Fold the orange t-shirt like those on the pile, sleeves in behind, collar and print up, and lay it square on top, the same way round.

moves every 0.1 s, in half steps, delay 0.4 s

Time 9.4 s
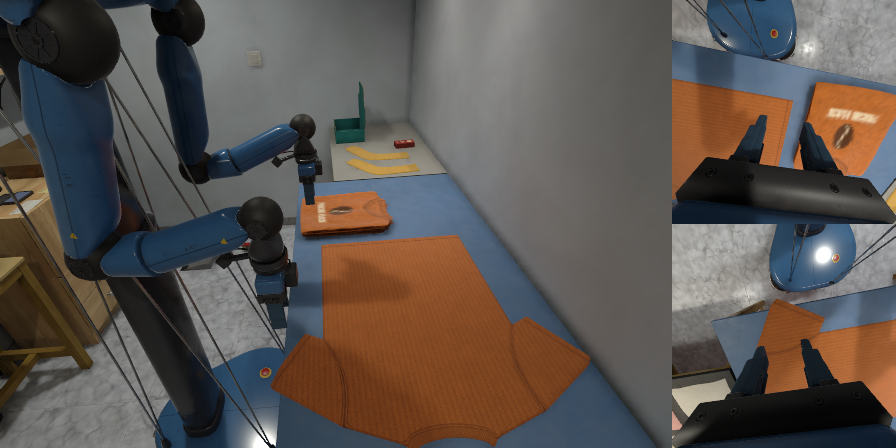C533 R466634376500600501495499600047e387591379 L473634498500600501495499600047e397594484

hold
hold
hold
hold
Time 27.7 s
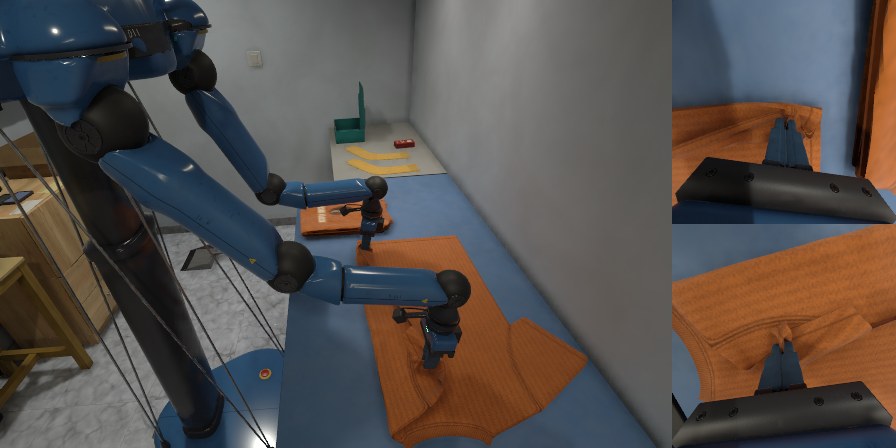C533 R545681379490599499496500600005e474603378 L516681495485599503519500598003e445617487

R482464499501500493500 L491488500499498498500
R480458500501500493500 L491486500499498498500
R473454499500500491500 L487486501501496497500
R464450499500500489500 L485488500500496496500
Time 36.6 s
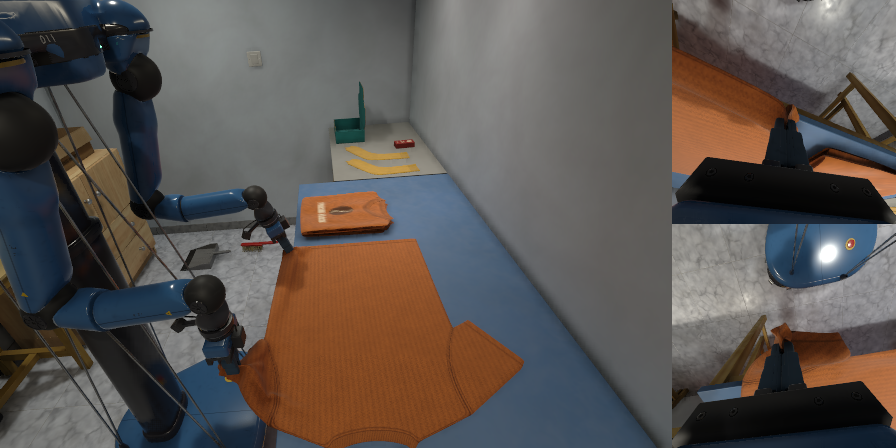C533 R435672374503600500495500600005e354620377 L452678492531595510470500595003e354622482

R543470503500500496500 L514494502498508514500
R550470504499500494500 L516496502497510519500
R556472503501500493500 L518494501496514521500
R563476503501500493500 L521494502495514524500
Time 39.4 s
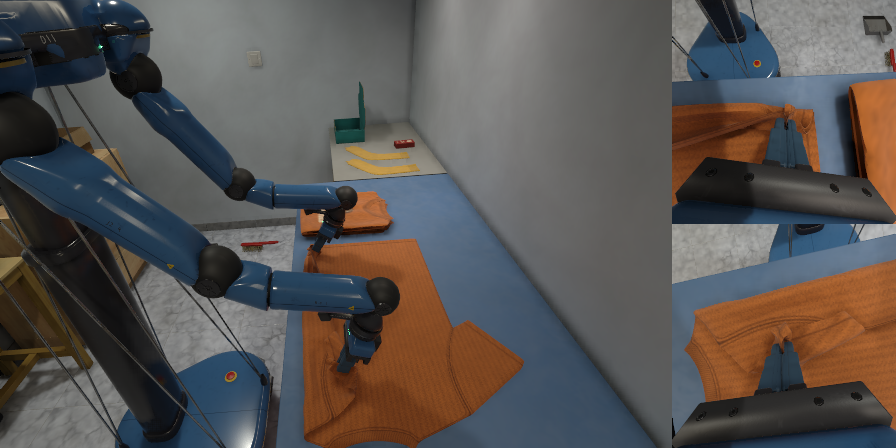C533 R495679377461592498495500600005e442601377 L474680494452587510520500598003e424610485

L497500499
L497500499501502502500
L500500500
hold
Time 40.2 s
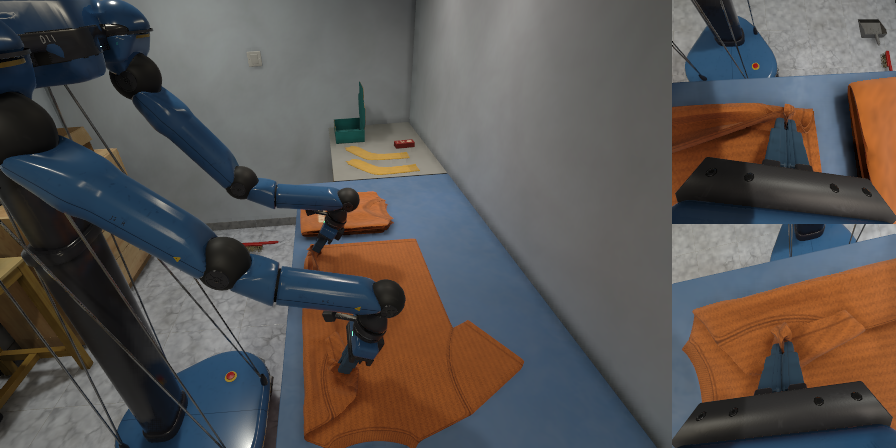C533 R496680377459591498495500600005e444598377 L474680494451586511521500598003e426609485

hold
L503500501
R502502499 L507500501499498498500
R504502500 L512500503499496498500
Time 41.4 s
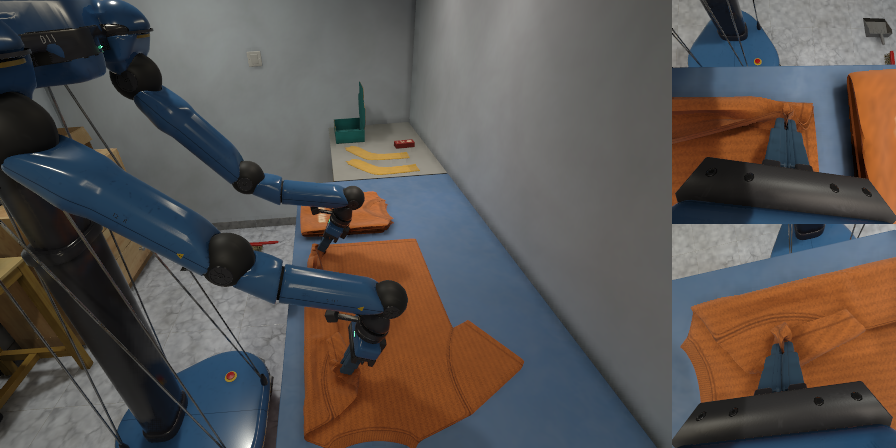C533 R497680377459591498495500600005e447596377 L479680495452587508517500599003e431605486

hold
R500500500
hold
hold
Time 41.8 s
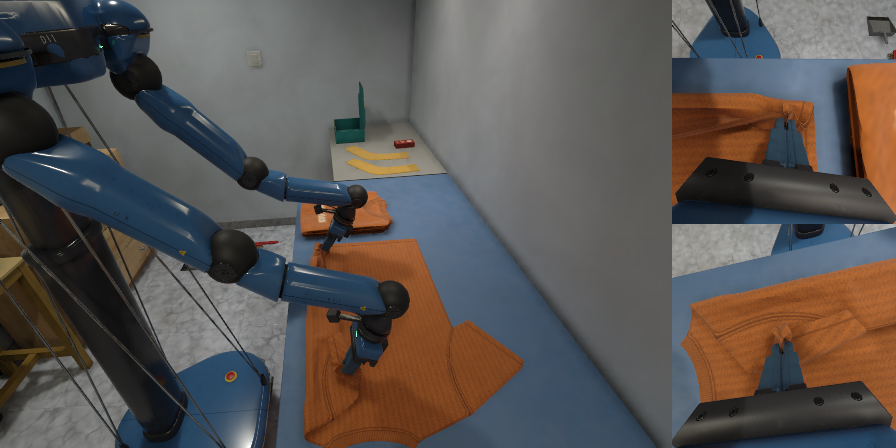C533 R498680377459591498495500600005e448594377 L482681495453588507515501599003e434603487

R500500500498500501514 L498498501500500500516
hold
L500500500
hold
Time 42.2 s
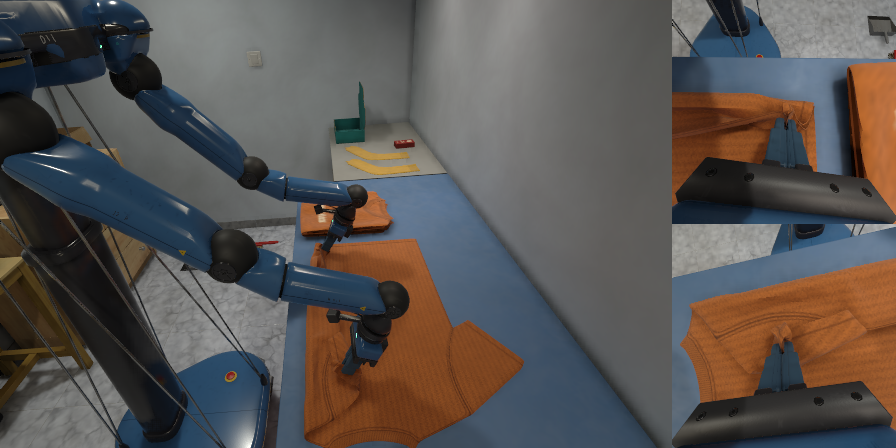C533 R498680377459591498495500600005e448594377 L482681495453588507515501599003e434603487

R500498500500500500514 L500500500500500500514
hold
hold
hold
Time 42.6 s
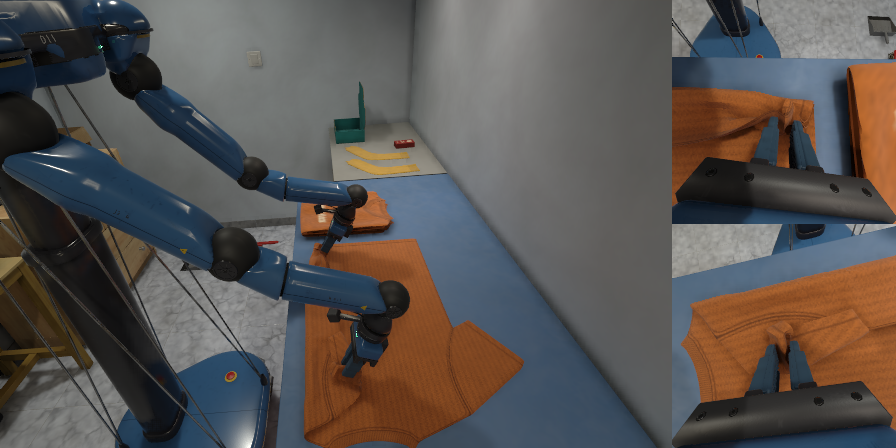C533 R498680377459591498495501600019e449594377 L482681495453588507515501599019e434603487

R500500500502500499507 L500498500500500500506
R502500499501500497500 L502500499
R504502498500498496500 L506500499500502496500
R506502499499498494500 L507500501
R507500501501498493500 L505502502500502496500
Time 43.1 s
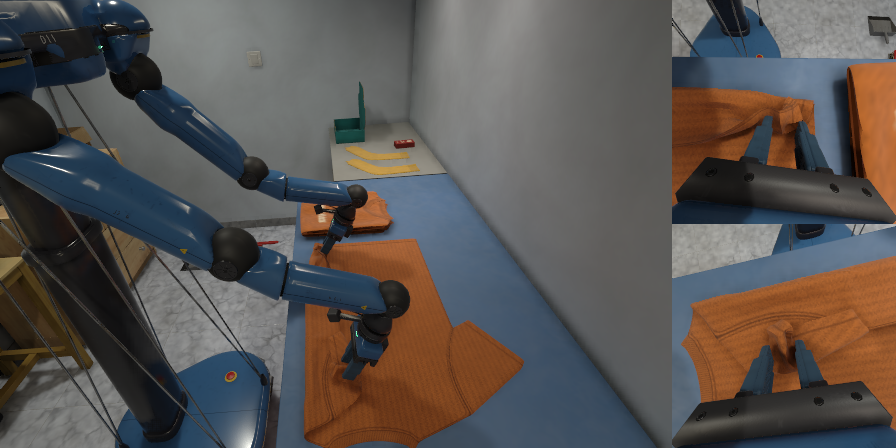C533 R498680377459591498495500600039e449594377 L482681495453588507515501599039e434603487

R507500501501496493500 L507502501500502496500
R507502501501496493500 L509502500500502496500
R507502501501496493500 L510500502498502495500
R509500500500496491500 L510498502498502495500
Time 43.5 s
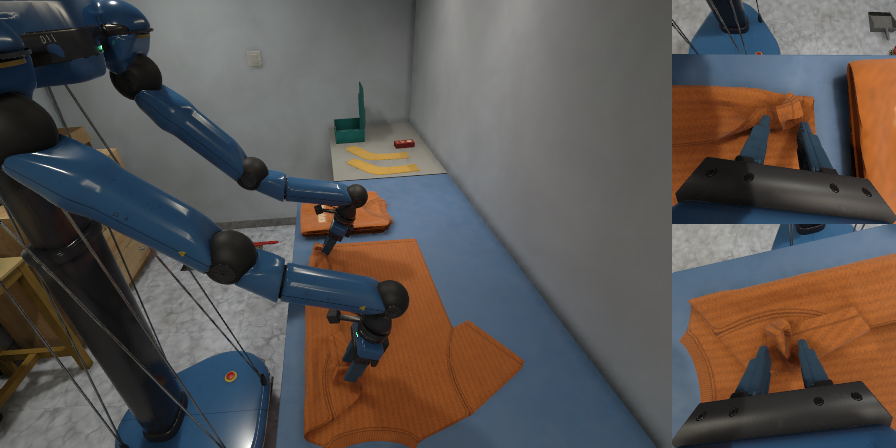C533 R499681377462592498494500600040e447595377 L483681495454589507516500599039e434603487

R511498500500496491500 L510498502499502494500
R512498501500496491500 L512498501499502494500
R513496501500496489500 L512498501499502494500
R515494500501496488500 L514494502499502492500
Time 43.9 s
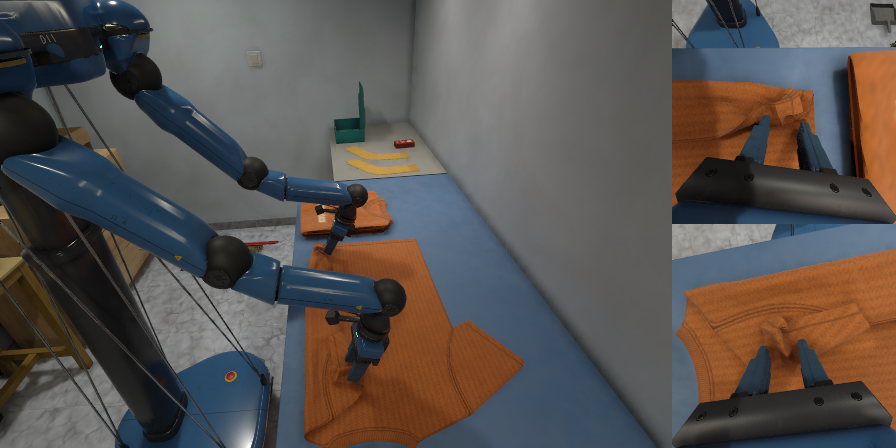C533 R501681377468595497491500600040e444599377 L485681496458591507518501598039e433603487

R515492500502494490500 L514490502499504492500
R515490500502490490500 L514488502499508492500
R518486501502482490500 L514486502497516488500
R519482503502474490500 L515482504494522487500
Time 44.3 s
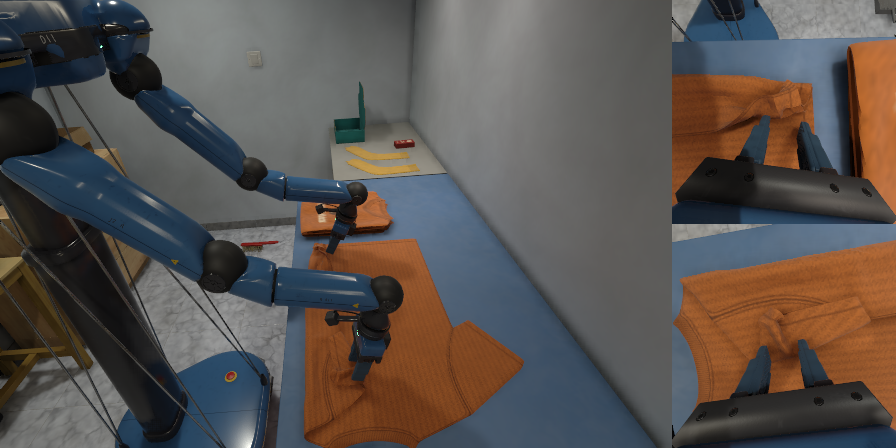C533 R504680377475597497488501599040e441602377 L488681496463593507519500598039e433604487

R521478502502470490500 L518478505494526487500
R521476502503470492500 L518476505494526487500
R522472501505470491500 L518472505493526485500
R522468501505470491500 L518470505493528485500
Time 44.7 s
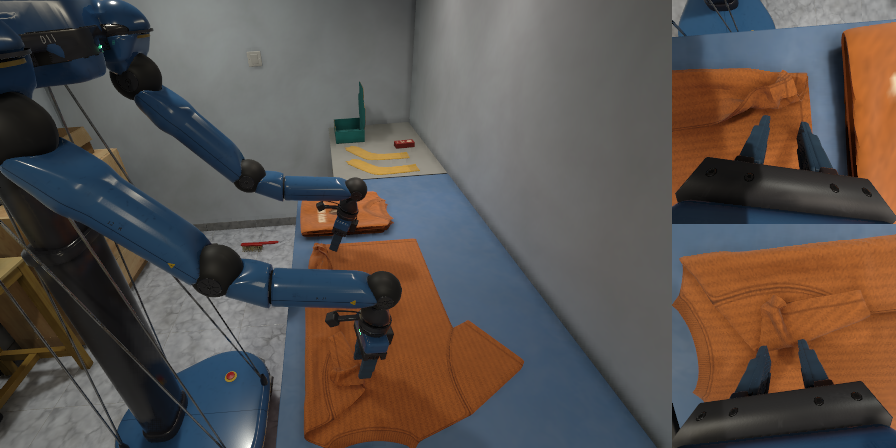C533 R508678377483598496477500597040e439603377 L491678497471595508528501596039e429607487

R522468501503470492500 L518468505493528485500
R524466500503472492500 L518468505494526487500
R524466500504472494500 L515468504496526491500
R522468501503470497500 L517468503495526494500
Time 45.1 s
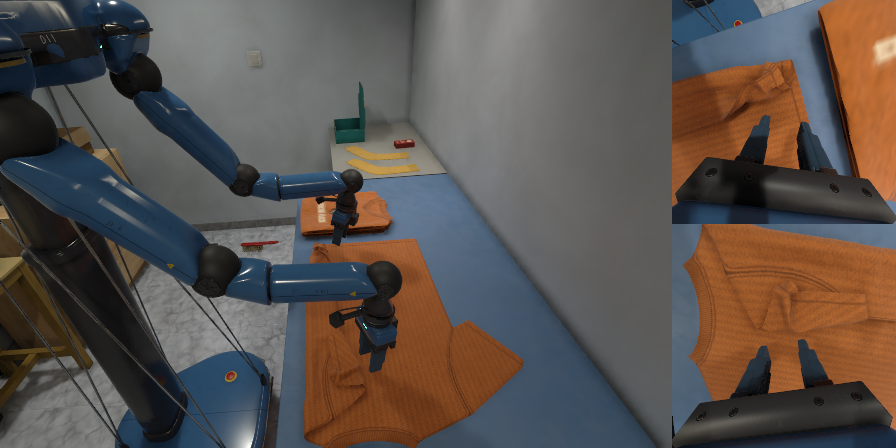C533 R512672377491599496455499590040e438604377 L495672498483598508547501588039e425609487

R521470502501472497500 L518468505496524495500
R521470502501474497500 L516470506497524497500
R521470502502474499500 L513472505497524497500
R518472501502476499500 L511472504497522497500
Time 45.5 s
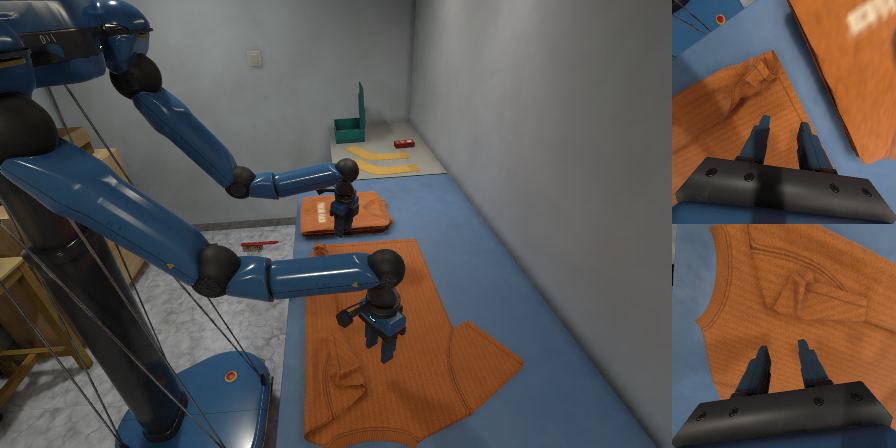C533 R517665378496600497437500577040e440602377 L499665499492600506564500577039e424610488

R518474501502478499500 L511474504497520497500
R516476502502478499500 L511476504497518497500
R515478500502480499500 L511478504497518497500
R515480500502482499500 L511480504497516499500
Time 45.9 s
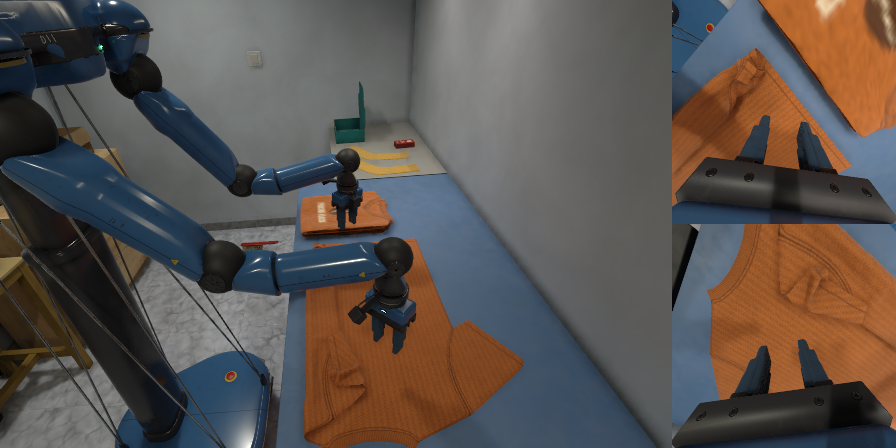C533 R521659378498600497424500565040e443600377 L502659500496600504576500565039e425609489

R513482501502484499500 L510480502497514499500
R512482501501484497500 L508482503497514499500
R512480501501486497500 L508482503499514498500
R510482502500488500500 L506484504499512498500
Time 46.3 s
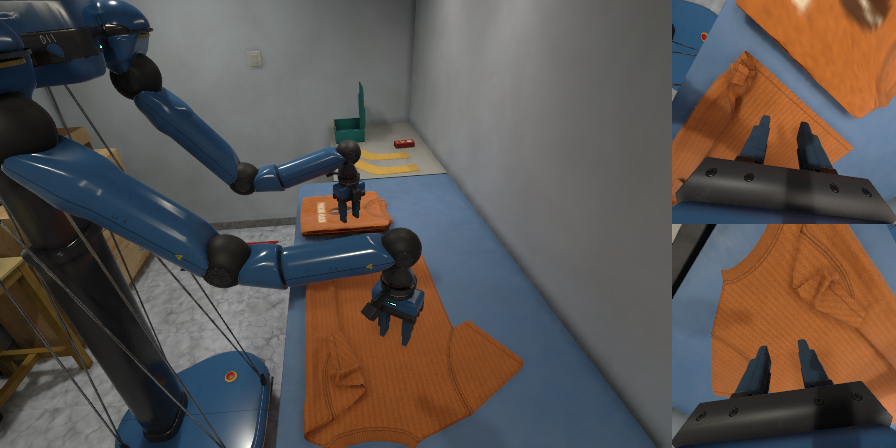C533 R526654378499600499413500550040e447596377 L505654501499600502585500552039e428608490

R506490499500492500500 L503490503499508498500
hold
R500500500
hold
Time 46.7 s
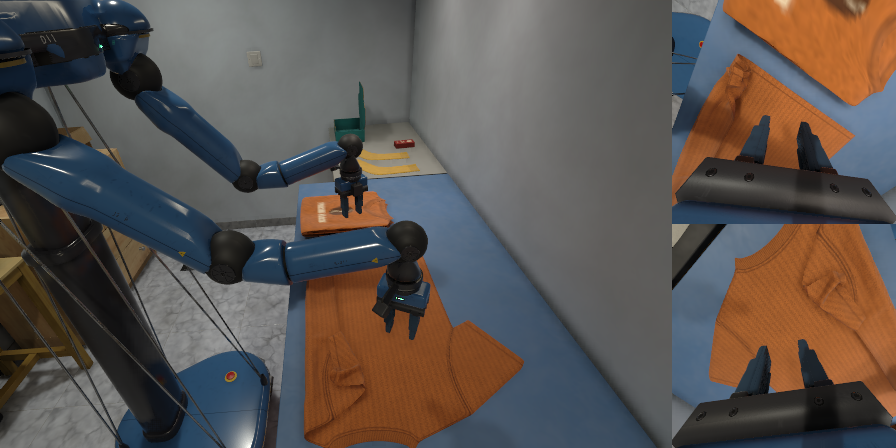C533 R528650378500600500409500540040e448595377 L506650501499600501590500544039e429607490

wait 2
L480504496500502500461
L463510490500504500500
L450516487500506500500
L444518488498506501500
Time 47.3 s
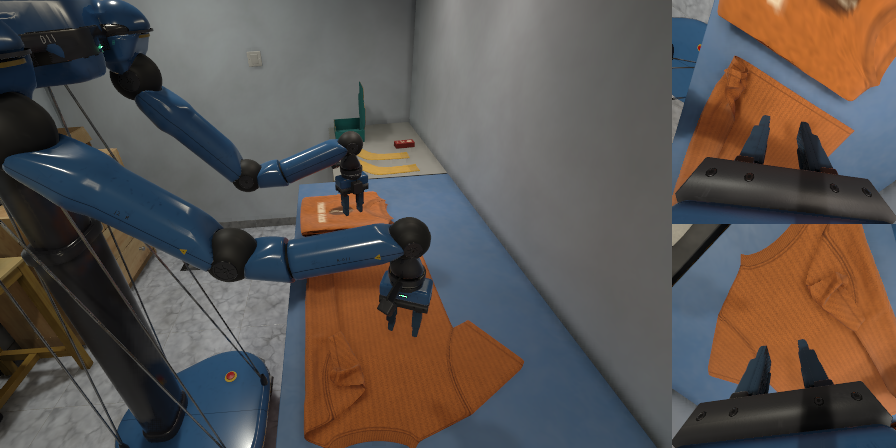C533 R529649378500600500407500537040e449594377 L507649502500600500591500541039e429606491

L437520487498506501500
L432524485500508500500
L424530482500510500500
L421534481498510501500
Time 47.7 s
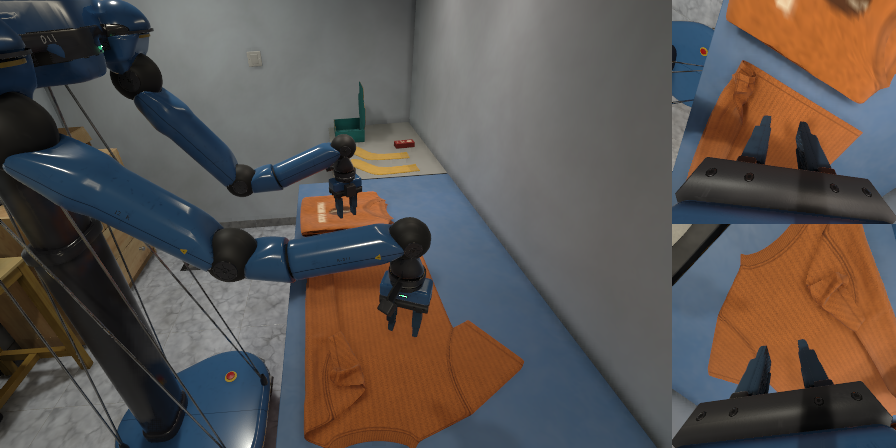C533 R529649378500600500407500537040e449594377 L500651500500600500592500538029e423611490

L422538483499508503500
L425542484
L434544484500502500500
L446546487
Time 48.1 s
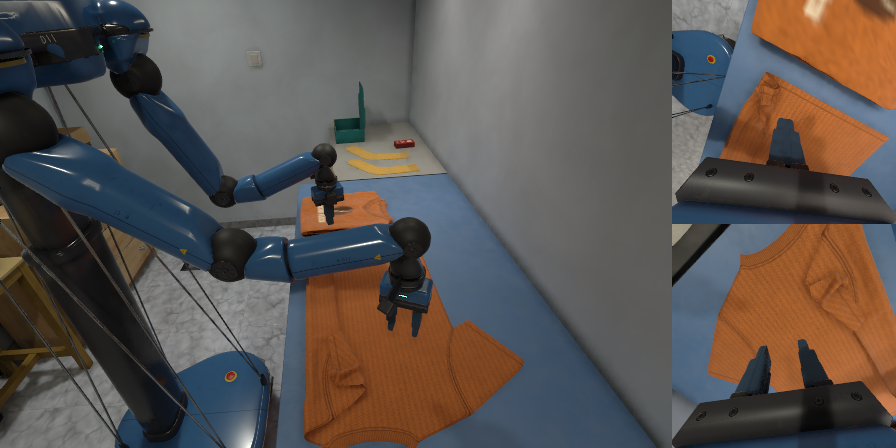C533 R529649378500600500407500537040e449594377 L485657497501600500595499533000e408618487

L458544490
L469540494
L481536497
L488532499
